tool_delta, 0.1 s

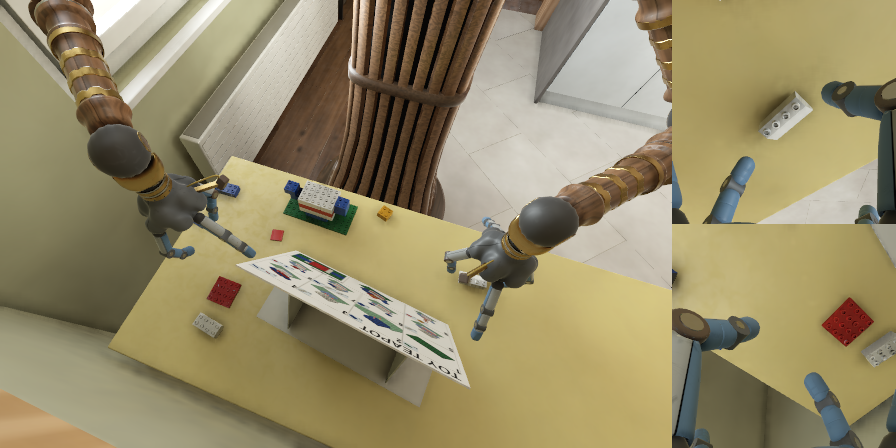R -320 670 322, 6 100 -2, -43 1 -90, 73, tips 0 -47 179, 146 0 157, 0 46 179, -146 0 158. L 342 744 241, 0 100 0, -96 0 28, 106, tips 0 63 179, 146 0 158, 0 -63 179, -146 0 157. Base. Camera 1493, 0 89 46, 100 0 0

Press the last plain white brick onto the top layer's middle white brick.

R498552501499498502499i500500500m500500500r500500500 L500500500500500500500t500500500i500500500m500500500r500500500 B500500500
